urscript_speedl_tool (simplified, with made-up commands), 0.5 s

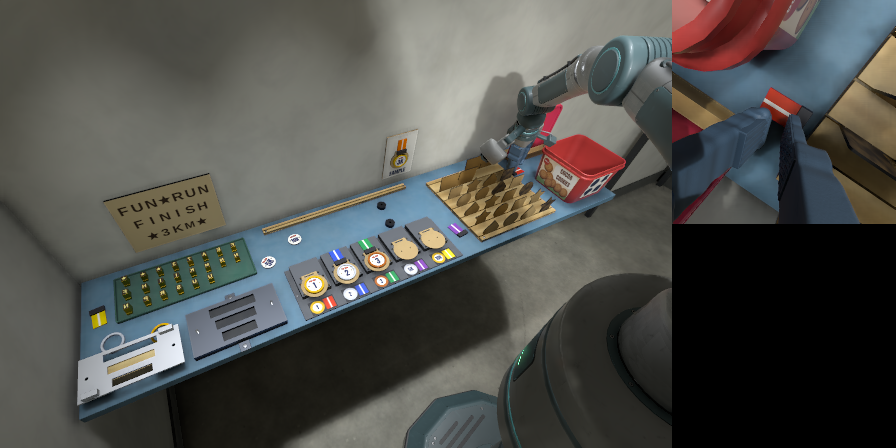R 569 711 923, 15 98 14, -75 20 -63, 14. Base. Camera 733, 0 73 68, 100 0 0

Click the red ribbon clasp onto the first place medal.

speedl(in_tool([-0.001, -0.005, -0.044, 0.00, 0.00, 0.00]), a=5)
rq_move(215)
set_base([0.000, 0.000, 0.000])
